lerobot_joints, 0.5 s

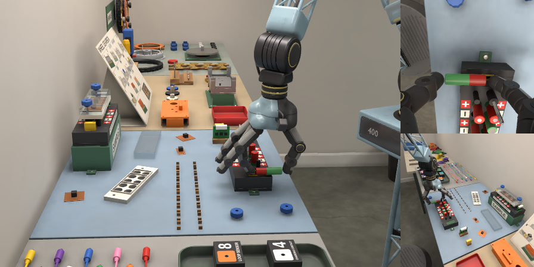R joints 65 25 59 141 -45 32 51, 457 -94 62, 2 -1 -100, 94 -34 3, 70, tips 0 -49 176, 30 115 165, 0 45 178, -30 114 165. Torso joints 477. Camera 1043 862 558, -37 -86 -35, -92 39 0
{"j1.pos": 65.2, "j2.pos": 25.4, "j3.pos": 58.9, "j4.pos": 140.6, "j5.pos": -44.8, "j6.pos": 32.1, "j7.pos": 50.6, "grip.pos": 46, "thumb_x.pos": 0.0, "thumb_y.pos": -49.1, "thumb_z.pos": 175.9, "index_x.pos": 30.3, "index_y.pos": 115.3, "index_z.pos": 164.7, "middle_x.pos": 0.0, "middle_y.pos": 44.6, "middle_z.pos": 178.0, "ring_x.pos": -30.3, "ring_y.pos": 114.4, "ring_z.pos": 164.7, "t1.pos": 476.5}

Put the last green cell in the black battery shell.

{"j1.pos": 73.0, "j2.pos": 25.7, "j3.pos": 67.8, "j4.pos": 140.6, "j5.pos": -43.8, "j6.pos": 35.6, "j7.pos": 34.3, "grip.pos": 32, "thumb_x.pos": 0.0, "thumb_y.pos": -36.7, "thumb_z.pos": 175.9, "index_x.pos": 30.3, "index_y.pos": 124.3, "index_z.pos": 156.7, "middle_x.pos": 0.0, "middle_y.pos": 32.3, "middle_z.pos": 178.1, "ring_x.pos": -30.3, "ring_y.pos": 124.4, "ring_z.pos": 156.7, "t1.pos": 476.5}
